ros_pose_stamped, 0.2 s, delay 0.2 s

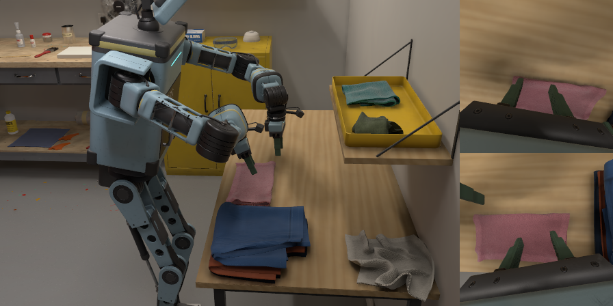R 370 -85 908, 37 7 -93, 18 -98 0, 54. L 461 58 907, 7 -2 -100, -11 -99 1, 52. Base. Camera 478 -1594 1717, -11 89 -45, 99 10 -4
right_pose: {position: {x: 0.3697, y: -0.0853, z: 0.9075}, orientation: {x: -0.977, y: -0.089, z: -0.192, w: 0.019}}
right_gripper: {position: 0.0543}
left_pose: {position: {x: 0.4605, y: 0.0584, z: 0.9065}, orientation: {x: 0.998, y: -0.055, z: 0.037, w: 0.008}}
left_gripper: {position: 0.0517}
base: {forward: 0.0000, left: 0.0000, turn_left: 0.000}

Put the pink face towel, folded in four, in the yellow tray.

right_pose: {position: {x: 0.3254, y: -0.0369, z: 0.8960}, orientation: {x: -0.983, y: -0.021, z: -0.181, w: 0.007}}
right_gripper: {position: 0.0583}
left_pose: {position: {x: 0.4393, y: 0.0080, z: 0.8954}, orientation: {x: 0.998, y: -0.037, z: -0.057, w: 0.001}}
left_gripper: {position: 0.0558}
base: {forward: 0.0001, left: 0.0000, turn_left: 0.000}
